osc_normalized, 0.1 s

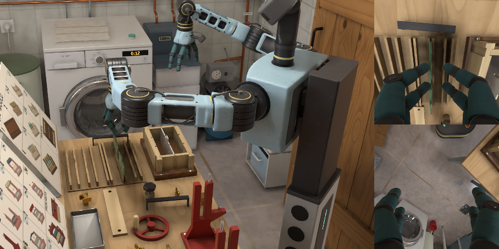R 539 -206 229, 0 0 -100, 0 100 0, 112, tips 19 -66 131, 19 66 131, -19 66 131, -19 -66 131. L 541 189 110, -1 -1 -100, -66 -75 1, 21, tips 19 18 131, 19 -19 131, -19 -19 131, -19 18 131. Base. Camera -449 1347 955, 46 -75 -48, -84 -54 4

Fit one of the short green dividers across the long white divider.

[0.000, 0.000, 0.000, 0.000, 0.000, 0.000, -1.00, 0.000, 0.000, 0.000, 0.000, 0.000, 0.000, 0.000, 0.000, 0.000, 0.000, 0.000, 0.000, 0.005, 0.006, -0.025, 0.000, 0.000, 0.000, 0.62, 0.000, 0.000, 0.000, 0.000, 0.000, 0.000, 0.000, 0.000, 0.000, 0.000, 0.000, 0.000, 0.000, 0.000, 0.000]
